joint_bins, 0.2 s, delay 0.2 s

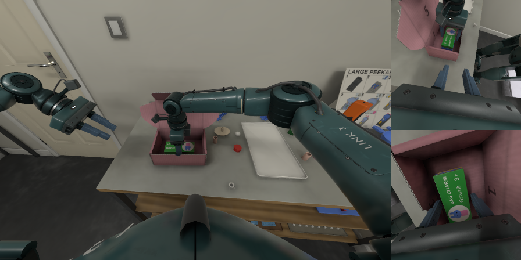R joints 91 0 -104 73 95 -77 -17, 469 63 56, 1 0 -100, 100 -1 1, 70. L joints 103 77 -104 99 136 -74 -75, 423 285 188, 0 -70 -71, -100 0 0, 34. Torso joints 331. Base. Head 0 43. Camera 112 0 484, 73 0 -68, 0 -100 0

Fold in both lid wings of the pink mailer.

139 140 138 147 133 119 134 78 124 99 134 91 136 116 129 78 128 128 128 128 128 128
